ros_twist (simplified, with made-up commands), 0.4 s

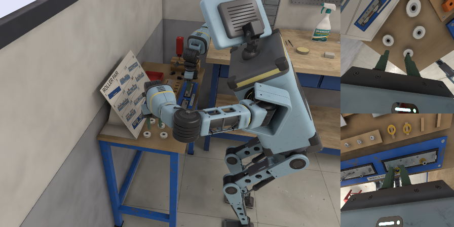R 424 -195 50, 1 1 -100, 0 -100 -1, 17. L 527 205 71, 0 0 -100, -87 -50 0, 44. Base. Camera 243 1217 951, 16 -78 -61, -98 -21 1

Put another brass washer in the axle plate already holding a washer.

right_twist: {linear: {x: -0.002, y: 0.001, z: -0.006}, angular: {x: 0.00, y: 0.00, z: 0.00}}
right_gripper: {position: 0.013}
left_twist: {linear: {x: 0.000, y: 0.000, z: 0.000}, angular: {x: 0.00, y: 0.00, z: 0.00}}
left_gripper: {position: 0.043}
cmd_vel: {linear: {x: 0.000, y: 0.000}, angular: {z: 0.000}}
